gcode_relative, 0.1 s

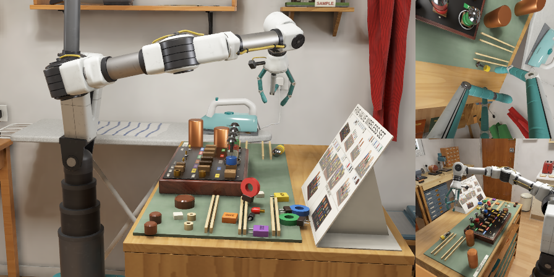R 676 45 216, -2 44 -90, 21 88 43, 67, tips 0 53 155, 29 16 200, -29 17 200. Base. Camera 619 -1799 527, -9 97 -23, 100 9 1

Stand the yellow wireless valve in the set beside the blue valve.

G91 G1 X4.3 Y7.8 Z-16.5 A0.8 B1.0 C-0.8 S67.2
